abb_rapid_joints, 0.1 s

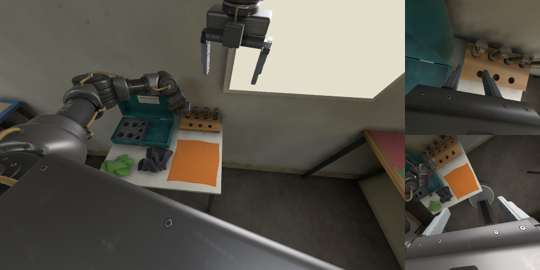R joints 152 -15 -130 85 -27 62 -154, 451 74 533, 0 0 -100, 0 -100 0, 110. L joints 69 39 -86 83 -62 -35 140, 632 329 119, 41 10 -91, 25 -97 0, 46. Torso joints 876. Base. Head 20 55. Camera 118 24 741, 54 20 -82, 34 -94 0
T_ROB_R: MoveAbsJ [151.6,-15.4,-130.1,85.4,-27.3,62.2,-154.0], vmax, fine, tool0;
T_ROB_R: g_MoveTo 110.0;
T_ROB_L: MoveAbsJ [69.4,39.2,-86.4,83.5,-62.2,-34.7,139.8], vmax, fine, tool0;
T_ROB_L: g_MoveTo 46.0;
Set_torso [875.9];
Set_base [0.0,0.0,0.0];
Set_head [19.9,55.0];

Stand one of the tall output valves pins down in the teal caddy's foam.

T_ROB_L: MoveAbsJ [69.1,36.8,-86.6,77.7,-59.5,-33.4,136.0], vmax, fine, tool0;
Set_base [-0.2,0.0,0.0];
Set_head [20.1,54.9];
